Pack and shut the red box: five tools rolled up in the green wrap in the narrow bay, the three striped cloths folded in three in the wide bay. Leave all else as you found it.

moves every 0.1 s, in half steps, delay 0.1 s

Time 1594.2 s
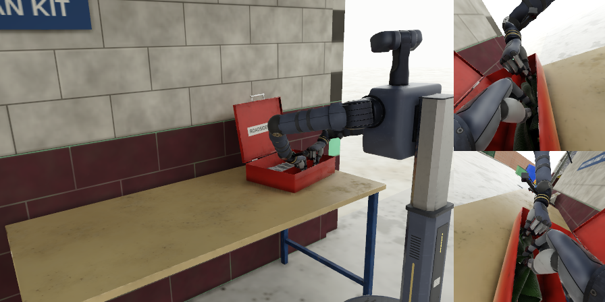C515 R616652738485595473419473448000t515541625i522555626m507545563r490543556l478542551e703596723 L599657720533593515453530417000t515461625i517447626m506455563r490457556l478458551e552574633

R490506506504504505500
R491508504506504506500 L501500498
R491508504506504506500 L501502498499502497500
R493508503504504505500 L501502498
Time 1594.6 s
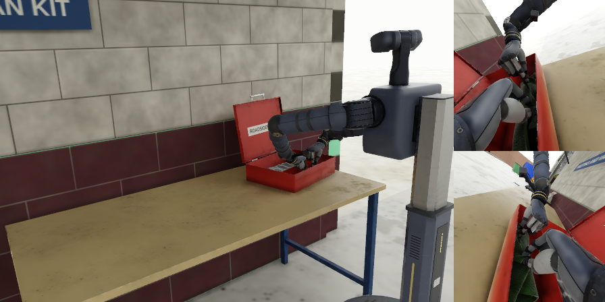C515 R614653740481595477419471450000t515541625i522555626m507545563r490543556l478542551e704597723 L599658719534593514453529417000t515461625i516447626m506455563r490457556l478458551e552574633

R493506503504504505500 L501502498
R496504502 L501500498
R496504502502502501500
Re502496501
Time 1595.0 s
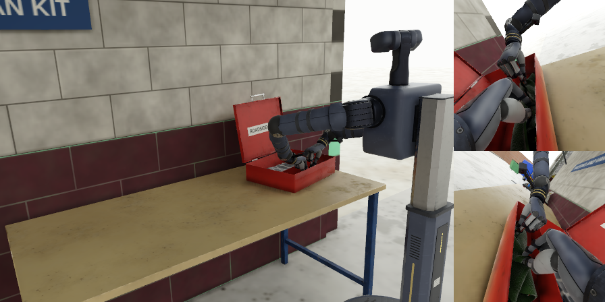C515 R612654741477595480418470451000t515541625i522555626m507545563r490543556l478542551e704598722 L600658719535593513453530417000t515461625i516447626m506455563r490457556l478458551e552575633

hold
hold
hold
hold
